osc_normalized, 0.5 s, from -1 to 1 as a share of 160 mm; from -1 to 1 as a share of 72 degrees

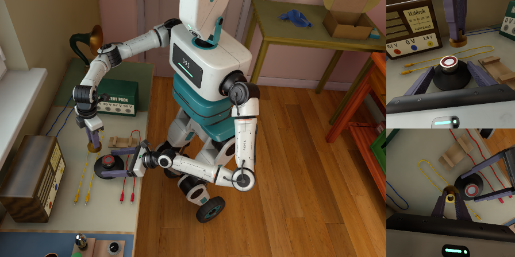R 545 -34 101, 0 0 -100, -11 99 0, 25. L 518 42 29, 67 -63 -40, -69 -73 -1, 100. Base. Camera 746 787 1081, -45 -51 -73, -82 56 11

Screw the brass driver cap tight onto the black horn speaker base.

[-0.121, 0.395, -0.045, -0.003, 0.000, 0.255, 0.77, 0.000, 0.000, 0.000, 0.000, 0.000, 0.000, -0.56, 0.000, 0.000, 0.000]
